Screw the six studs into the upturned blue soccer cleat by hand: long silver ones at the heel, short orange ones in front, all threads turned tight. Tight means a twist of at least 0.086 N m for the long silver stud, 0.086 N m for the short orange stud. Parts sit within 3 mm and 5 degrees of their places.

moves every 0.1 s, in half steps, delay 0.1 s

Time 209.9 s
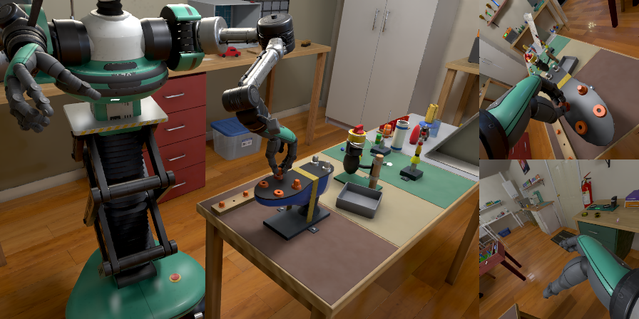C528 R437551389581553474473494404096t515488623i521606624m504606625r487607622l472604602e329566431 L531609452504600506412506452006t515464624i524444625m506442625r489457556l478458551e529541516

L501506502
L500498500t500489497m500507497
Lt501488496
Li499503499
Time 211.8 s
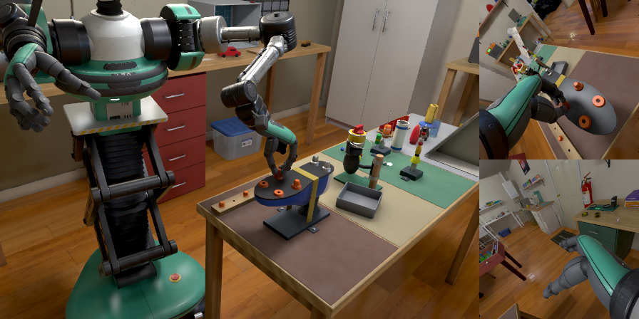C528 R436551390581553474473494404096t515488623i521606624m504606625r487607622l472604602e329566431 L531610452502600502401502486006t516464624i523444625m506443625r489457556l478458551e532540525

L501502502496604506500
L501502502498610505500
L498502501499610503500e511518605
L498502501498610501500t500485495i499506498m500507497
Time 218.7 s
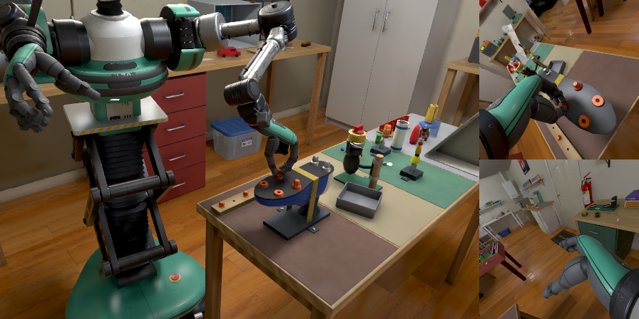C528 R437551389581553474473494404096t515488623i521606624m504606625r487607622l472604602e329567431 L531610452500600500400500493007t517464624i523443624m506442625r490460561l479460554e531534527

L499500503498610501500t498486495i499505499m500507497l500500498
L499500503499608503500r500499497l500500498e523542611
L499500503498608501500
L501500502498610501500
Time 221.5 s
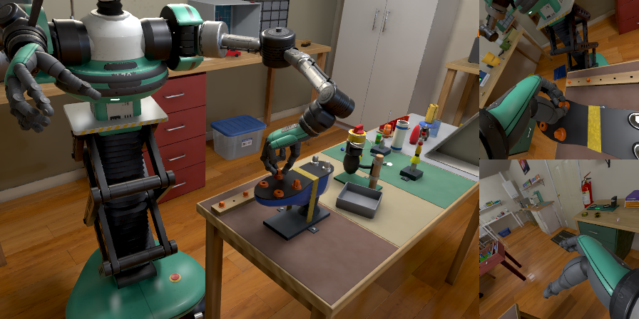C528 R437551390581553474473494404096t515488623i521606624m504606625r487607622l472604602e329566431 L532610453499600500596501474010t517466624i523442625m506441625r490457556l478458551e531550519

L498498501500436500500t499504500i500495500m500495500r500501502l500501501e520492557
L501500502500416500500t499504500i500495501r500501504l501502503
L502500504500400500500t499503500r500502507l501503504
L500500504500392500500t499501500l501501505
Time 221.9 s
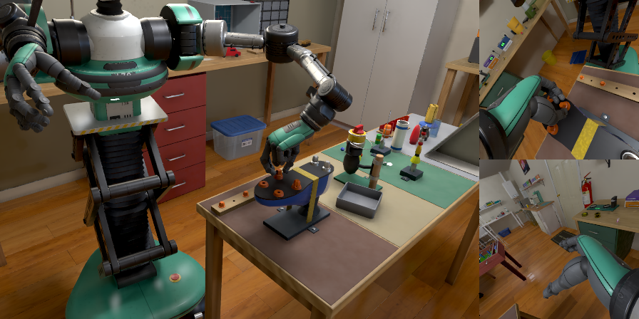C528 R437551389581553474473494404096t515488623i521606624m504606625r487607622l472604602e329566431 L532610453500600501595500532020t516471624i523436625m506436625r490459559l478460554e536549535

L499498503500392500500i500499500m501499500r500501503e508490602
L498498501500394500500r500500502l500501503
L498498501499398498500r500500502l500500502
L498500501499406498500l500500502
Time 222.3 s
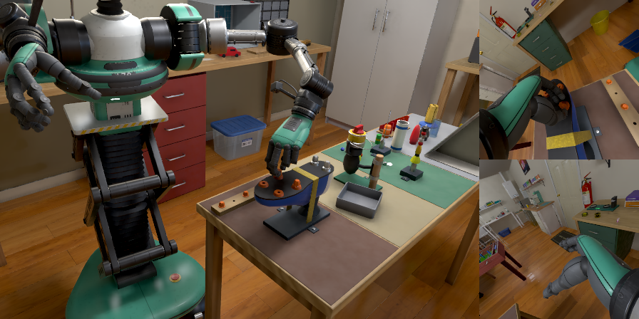C528 R437551390581553474473494404096t515488623i521606624m504606625r487607622l472604602e329566431 L532610453500600501547499588021t515471624i523436625m507435625r490460564l479461558e536547554

L497498499499412498500r500500502
L497500499500416500500
L498500501500418500500
L499500498500416500500
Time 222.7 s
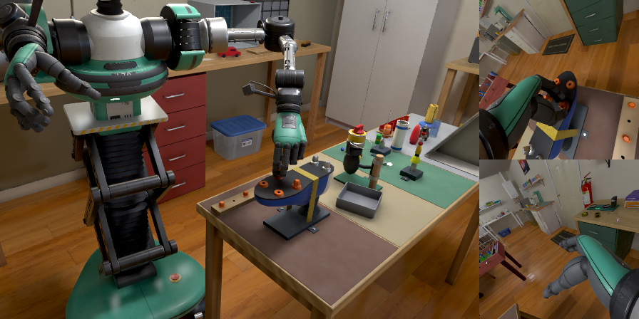C528 R437551390581553474473494404096t515488623i521606624m504606625r487607622l472604602e329566431 L531610453499600501488499599021t515471624i523436625m507435625r490460565l478461559e535547560

L501500497500408500500e503508472
L501500497500398500500
L501500497502392499500
L500498496501392497500e502484409
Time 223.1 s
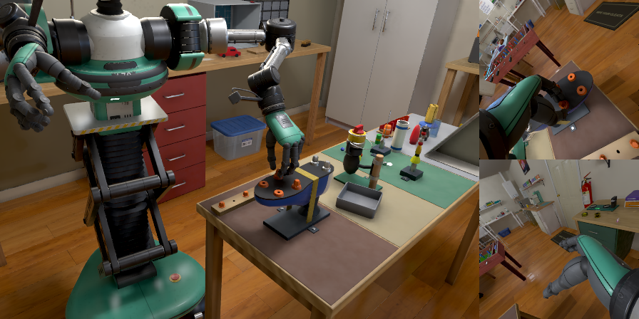C528 R437551390581553474473494404096t515488623i521606624m504606625r487607622l472604602e329566431 L531610453498600500434499575021t515471624i523436625m507435625r490460565l478461559e536548555

L501500497501392497500
L502500499504390498500e488482393
L500502500504390500500
L502498499504390498500e476500401
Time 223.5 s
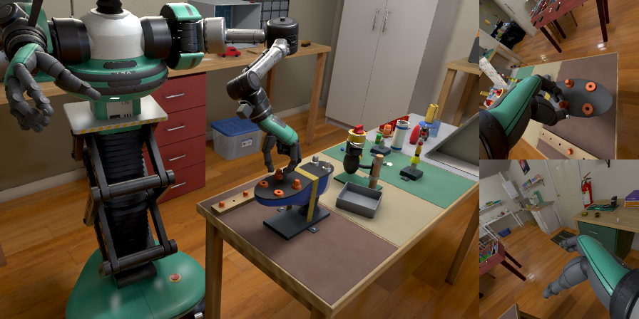C528 R437551390581553474473494404096t515488623i521606624m504606625r487607622l472604602e329566431 L531610452499600499400499497021t515471624i523436625m507435625r490460565l478461559e534545531

L502500499504392500500e471500410
L500502500503392501500e466482417
L498502501503392501500e460464424
L501498502502394499500e460460437
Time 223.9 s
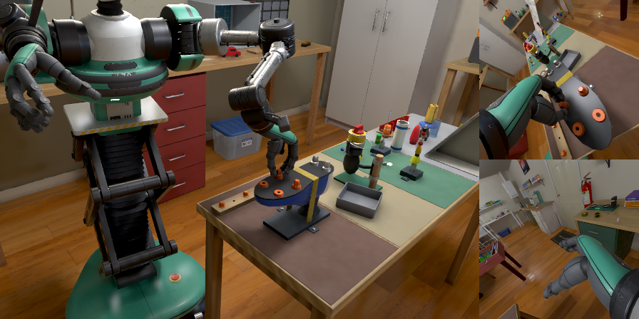C528 R437551389581553474473494404096t515488623i521606624m504606625r487607622l472604602e329567431 L532610452499600500431499428021t515471624i523436625m507435625r490460565l478461559e528542514

L503498501502426499500
Le487490482
hold
L500498500500500500500
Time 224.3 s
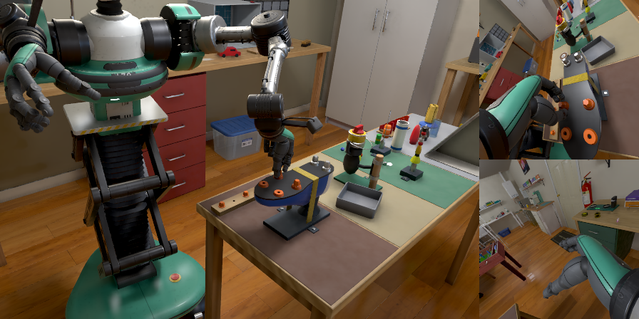C528 R437551389581553474473494404096t515488623i521606624m504606625r487607622l472604602e329567431 L532610452500600500457500410021t515471624i523436625m507435625r490460565l478461559e524538508

hold
Lt500498500i500501500m500502500
L498500501500502500500t500495500i500505500m500505500
L498500501500504500500t500495500
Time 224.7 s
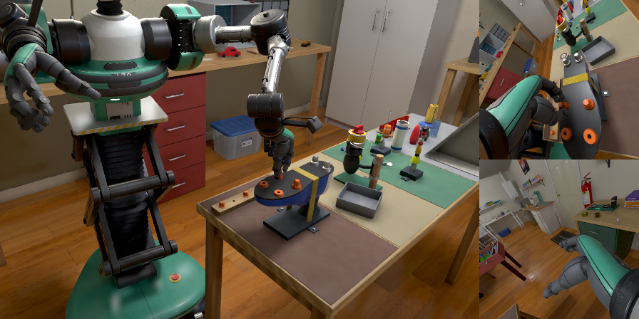C528 R437551389581553474473494404096t515488623i521606624m504606625r487607622l472604602e329566431 L532610452500600501457500410017t515469624i524437625m507437625r490460565l478461559e524538508

L501498502500506500500t500495500i500505500m500505500
L501498502500510500500t500496500i500505500m500505500
L500498500498524501500t500496498i500501499m500502499
L498500501498542501500t501490497i499503499m499503498r500500498l501500498
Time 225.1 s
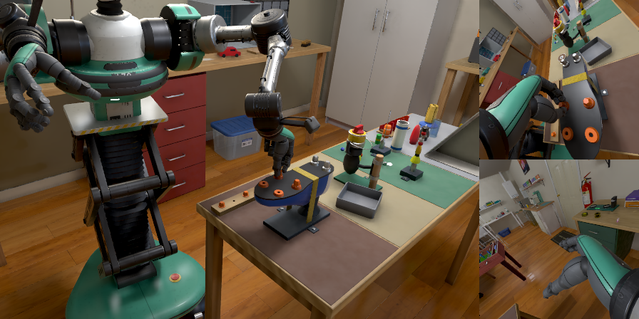C528 R437551389581553474473494404096t515488623i521606624m504606625r487607622l472604602e329566431 L532610452499600500449500414009t515466625i524442625m507441626r490460565l478461559e525538510

L498500501500570500500t501484494i499505497m499506496r500500497
L498498501500594500500i499506498l501500497
L499498503500606500500t500485494i499507497m500507497r500500497e524472566
L499498503498608501500t500486495i499506498r500500497l500500498
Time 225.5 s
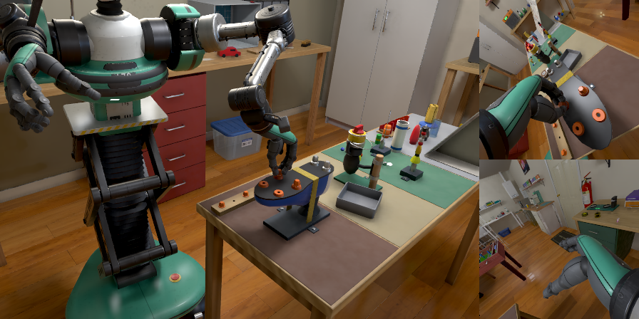C528 R437551389581553474473494404096t515488623i521606624m504606625r487607622l472604602e329567431 L531610452499600500413500450006t516464624i523443624m506442624r490460563l479461557e527535515

L499498503498608501500l500500498e532508589
L499498503498610501500t499486495r500500497l500499498
L499500503498610501500l500499498e527532611
L499498503498610501500
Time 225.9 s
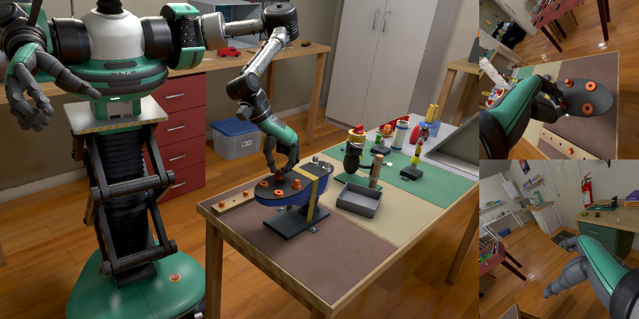C528 R437551390581553474473494404096t515488623i521606624m504606625r487607622l472604602e329566431 L531610452499600500407499536006t517464624i524443624m506442624r491460559l479460554e535537539

L499498503500608500500t498486495r499499498l500499498
L499498503498608501500
L499498503499600503500
L501500502499590503500m500508497r500499499l500499499
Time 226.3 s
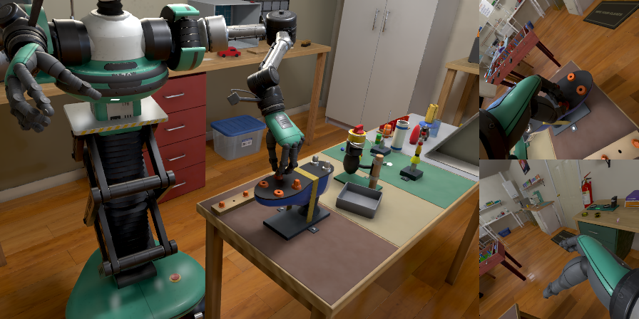C528 R437551390581553474473494404096t515488623i521606624m504606625r487607622l472604602e329566431 L531610453500600501457499590006t516463624i524443625m506441625r490459557l478459552e536543557

L501500502499582503500
L501500502499580503500
L501500502498580501500i498507498r500499499
Re500502500 L500500500498584501500e504522476
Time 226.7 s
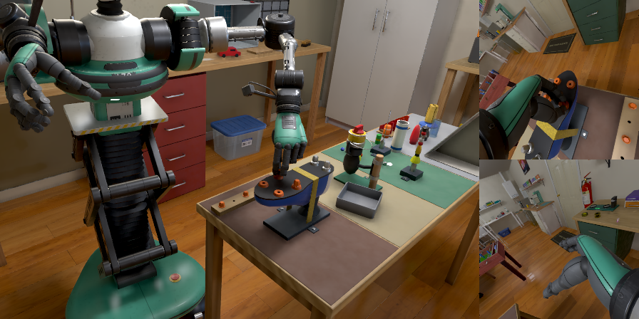C528 R437551389581553474473494404096t515488623i521606624m504606625r487607622l472604602e329566431 L531610453500600501515499599006t515463624i524443625m506441625r490458556l478458551e536545558

L500500500500592500500
L500500500500600500500
L500500500498606501500
L500500500499608503500
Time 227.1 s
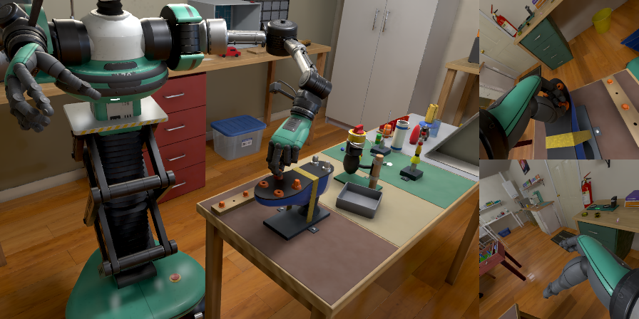C528 R437551390581553474473494404096t515488623i521606624m504606625r487607622l472604602e329567431 L532610453500600500575500567006t515464624i523443625m506442625r490458556l478458551e537549547

L499500498500610500500
L499500498500610500500
L497500499500610500500e473500389
L497498499500598500500
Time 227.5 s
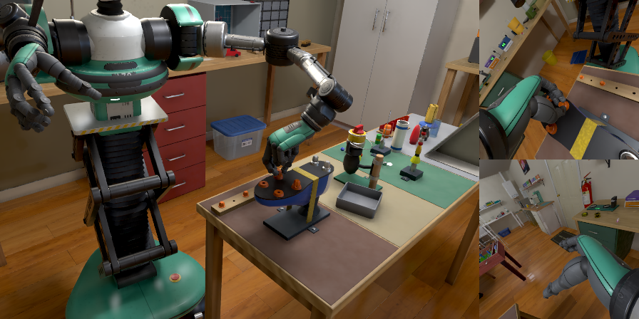C528 R437551390581553474473494404096t515488623i521606624m504606625r487607622l472604602e329567431 L532610453498600500600501494006t515464624i523444625m506443625r490458556l478458551e533551525

L498498501501558497500
L498498501501520497500t498484495
hold
hold
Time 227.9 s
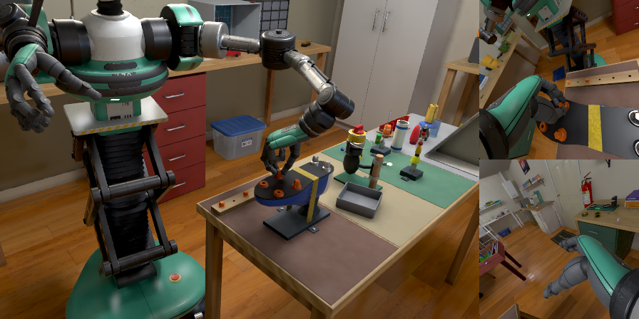C528 R437551390581553474473494404096t515488623i521606624m504606625r487607622l472604602e329567431 L532610453498600500595501469006t515465624i523444625m506443625r490458556l478458551e531551519

Lt499489497i500503499m500504498
L497496499501496497500t500497499i500501500m500501500
L498496501501490497500t501501500i500499500m500499500
L498496501499480498500t500501500i500498500m500498500
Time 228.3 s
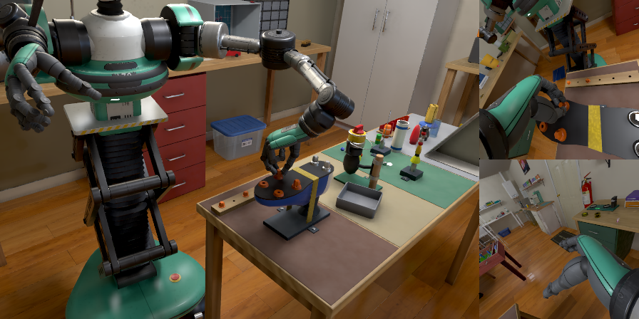C528 R437551389581553474473494404096t515488623i521606624m504606625r487607622l472604602e329567431 L532610453499600501596501470008t515466625i524444625m506443625r490458556l478458551e531551519

L500498500499460498500t500501500i500497500m500498500e513490533
L500498500499438498500t500501499i500497500m500497500
L501498502499416498500t500503499i500495500m500495500r500501502l500501501
L502500504500402500500t500504499i500495500r500503503l501502505
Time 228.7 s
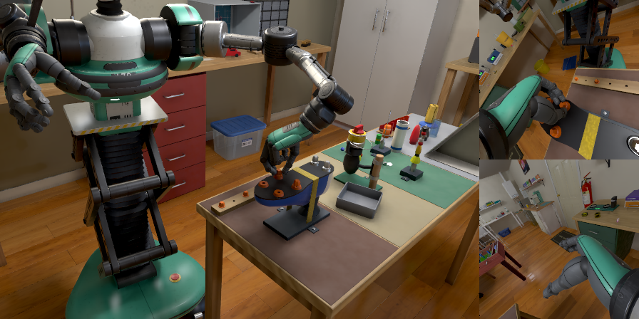C528 R437551389581553474473494404096t515488623i521606624m504606625r487607622l472604602e329567431 L531610452500600500600500503013t515469624i523441625m506440625r490458556l478458551e533550525

L502500504500394500500t500503500m500497500r500502506l500501503e516494605
L499498503500392500500t500501500m500498500r500501504l501502504
L498498501500392500500i500499500r500500503l501502503
L498498501499396498500r500500502
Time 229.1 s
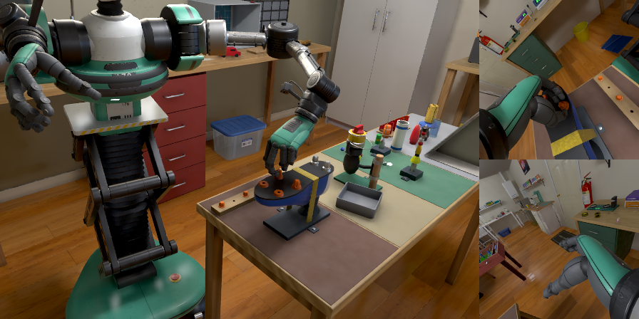C528 R437551390581553474473494404096t515488623i521606624m504606625r487607622l472604602e329567431 L531610453499600501563499577021t515472624i523436625m506435625r490460562l479461556e537549550

L498498501499404498500r500500502l500500502e495488560
L497496499497412499500r500500502
L497498499498416501500r500500502l500500501
L497500499500418500500r500500502l500500502
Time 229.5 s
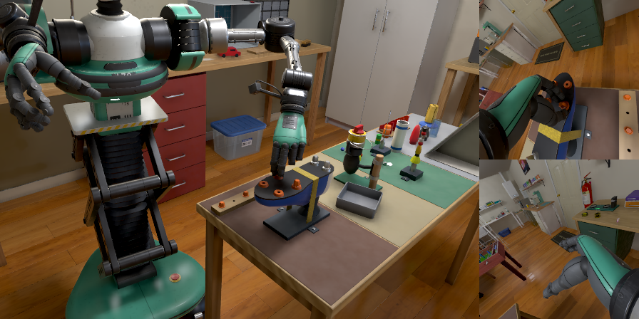C528 R437551390581553474473494404096t515488623i521606624m504606625r487607622l472604602e329567431 L531610453499600501504499600021t515471624i523436625m506435625r490460564l479461558e536547560

L499498498500416500500
L501500497502410499500
L501500497502404499500
L501500497501398497500
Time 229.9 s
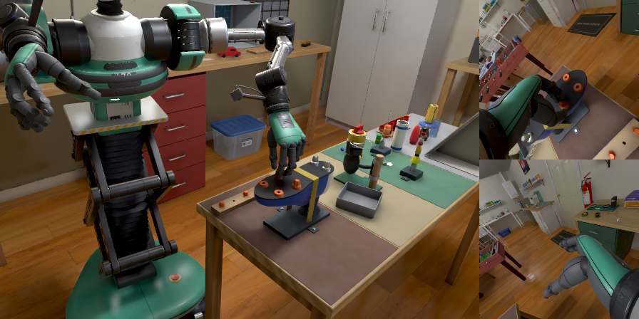C528 R437551390581553474473494404096t515488623i521606624m504606625r487607622l472604602e329567431 L531610453499600501444499583021t515471624i523436625m506435625r490460566l478461560e536547555

L501498497501392497500e502480413
L501500497501390497500
L501498497502390499500
L500504500503392501500e482496396
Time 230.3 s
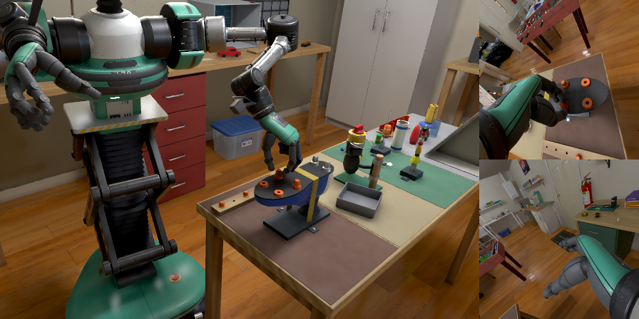C528 R437551390581553474473494404096t515488623i521606624m504606625r487607622l472604602e329566432 L531610452499600499405500530021t515471624i523436625m506435625r490460566l478461560e536544542

L502500499504392498500
L502500499504392498500
L500500500503392501500e468494418
L499502503503392501500e462470423
